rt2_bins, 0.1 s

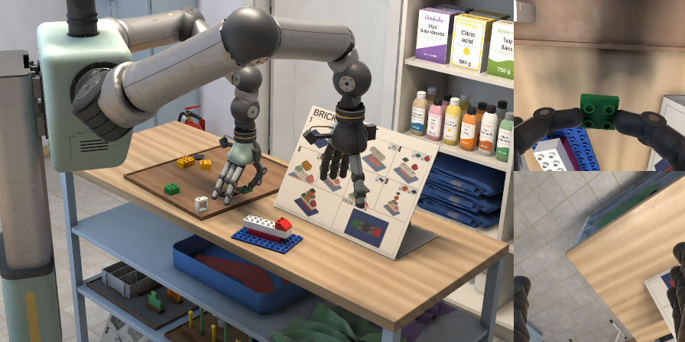R 550 -302 1143, 0 0 -100, 0 100 0, 126, tips 0 -75 145, 23 74 147, 0 74 147, -23 74 147. L 462 175 933, 0 -1 -100, 92 40 0, 25, tips 0 21 129, 23 -87 141, 0 -21 131, -23 -80 144. Base. Camera -65 -1720 1835, 26 88 -39, 96 -28 1

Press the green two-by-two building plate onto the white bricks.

0 128 128 128 128 128 128 0 128 128 128 128 128 128 128 128 128 128 128 128 126 110 130 128 128 141 234 128 128 128 128 128 128 128 128 128 128 128 128 128 128 128
